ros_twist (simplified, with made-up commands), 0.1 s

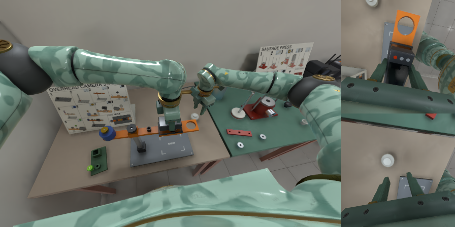R 465 -237 151, -1 0 -100, -94 -35 1, 42. L 356 -61 244, 0 -2 -100, -100 5 -1, 51. Base. Camera 109 -14 624, 60 -11 -79, -19 -98 0

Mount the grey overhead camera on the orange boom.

right_twist: {linear: {x: 0.000, y: 0.000, z: 0.000}, angular: {x: 0.00, y: 0.00, z: 0.00}}
right_gripper: {position: 0.042}
left_twist: {linear: {x: 0.000, y: 0.005, z: -0.049}, angular: {x: 0.00, y: 0.00, z: 0.05}}
left_gripper: {position: 0.041}
cmd_vel: {linear: {x: 0.000, y: 0.000}, angular: {z: 0.00}}
